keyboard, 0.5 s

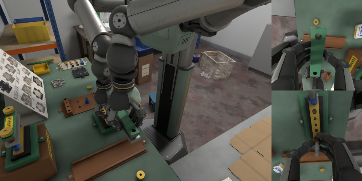R -123 510 529, 0 100 0, 88 0 48, 15, tips 0 -16 144, 23 8 144, 0 17 147, -23 8 144. L -31 397 368, 1 100 0, -87 0 -49, 25, tips 0 21 144, 23 -22 146, 0 -22 146, -23 -22 146. Base. Camera 600, 0 58 81, 100 0 0

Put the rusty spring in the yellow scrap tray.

R> a4 r86 w4 e1 j1 x14 thumb 0 -7 2 index 0 4 1 middle 0 4 1 ring 0 4 1 L> x15
